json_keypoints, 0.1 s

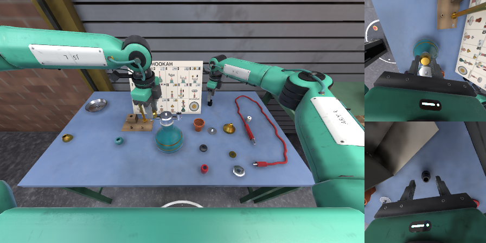R 772 -183 69, 0 1 -100, 86 -50 0, 55. L 480 116 215, 0 -1 -100, 97 -26 0, 30. Base. Head 0 48. Camera 135 0 543, 67 0 -75, 0 -100 0
{"right": {"points": [771.8, -183.9, 188.5, 739.6, -163.8, 68.7, 804.4, -201.5, 68.4]}, "left": {"points": [480.1, 117.0, 335.0, 504.6, 109.8, 215.1, 456.3, 122.8, 214.9]}, "base": [0.0, 0.0, 0.000], "head": [0.000, 0.838]}

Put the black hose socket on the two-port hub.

{"right": {"points": [771.8, -183.7, 188.5, 739.6, -163.7, 68.7, 804.5, -201.5, 68.4]}, "left": {"points": [480.3, 117.1, 334.2, 489.7, 112.3, 214.3, 471.2, 120.5, 214.2]}}
